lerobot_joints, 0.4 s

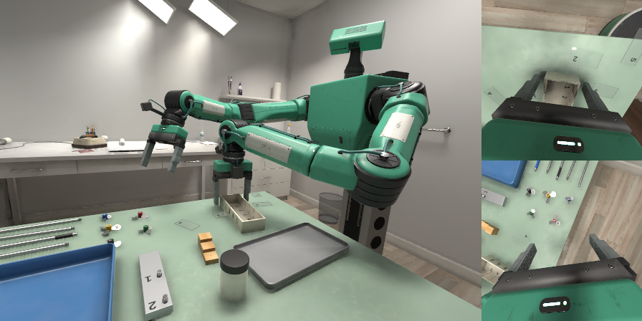R joints 82 -5 -72 39 -110 69 1, 822 100 947, 32 29 -90, 66 -75 -1, 110. L joints 59 30 -62 95 64 -102 -31, 607 149 846, 0 -1 -100, -100 -7 0, 88. Torso joints 602. Camera 788 765 1091, -31 -93 -19, -95 31 5
{"right_j1.pos": 81.9, "right_j2.pos": -5.0, "right_j3.pos": -72.1, "right_j4.pos": 39.3, "right_j5.pos": -109.6, "right_j6.pos": 69.2, "right_j7.pos": 0.9, "right_grip.pos": 100, "left_j1.pos": 59.0, "left_j2.pos": 30.4, "left_j3.pos": -61.9, "left_j4.pos": 94.9, "left_j5.pos": 63.8, "left_j6.pos": -101.7, "left_j7.pos": -30.7, "left_grip.pos": 80, "t1.pos": 601.6}

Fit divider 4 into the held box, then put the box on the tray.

{"right_j1.pos": 81.8, "right_j2.pos": -5.0, "right_j3.pos": -72.1, "right_j4.pos": 39.3, "right_j5.pos": -109.6, "right_j6.pos": 69.2, "right_j7.pos": 0.9, "right_grip.pos": 100, "left_j1.pos": 58.4, "left_j2.pos": 30.5, "left_j3.pos": -62.4, "left_j4.pos": 94.6, "left_j5.pos": 63.3, "left_j6.pos": -100.7, "left_j7.pos": -31.0, "left_grip.pos": 80, "t1.pos": 601.5}
